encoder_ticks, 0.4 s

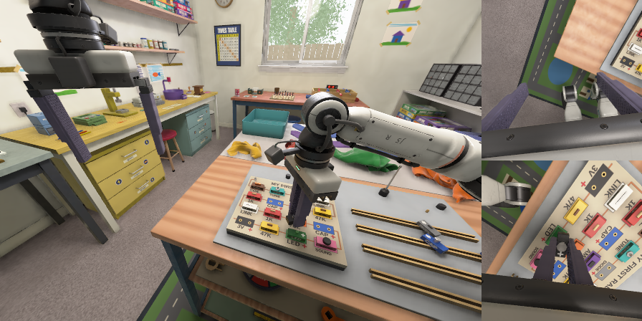R joints 92 52 -75 117 -80 105 -19, 387 -216 96, -2 0 -100, 100 -7 -1, 19. L joints 139 20 -121 70 -44 97 -139, 487 147 277, 0 0 -100, 0 -100 0, 128. Torso joints 200. Base. Camera 157 -20 431, 83 -19 -53, -22 -97 0
3096,2637,1198,3378,1135,3242,1826,19,3631,2270,671,2846,1544,3155,463,128,200,0,0,2048

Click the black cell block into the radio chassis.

3137,2417,1114,3207,1106,3182,2136,0,3631,2270,671,2846,1545,3156,463,128,200,0,0,2048
